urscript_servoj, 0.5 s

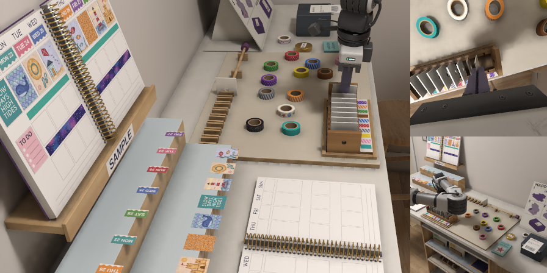R joints 62 88 -97 138 -102 92 -111, 574 17 88, 8 -10 -99, 13 -98 11, 2. Torso joints 648. Camera 442 1105 647, 35 -77 -53, -93 -37 -8
servoj([1.0851, 1.5321, -1.6852, 2.4162, -1.7804, 1.6045, -1.9441])
rq_move(249)
set_torso([0.648])

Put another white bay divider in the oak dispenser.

servoj([1.1101, 1.5195, -1.6865, 2.4043, -1.7596, 1.5751, -2.0269])
rq_move(255)
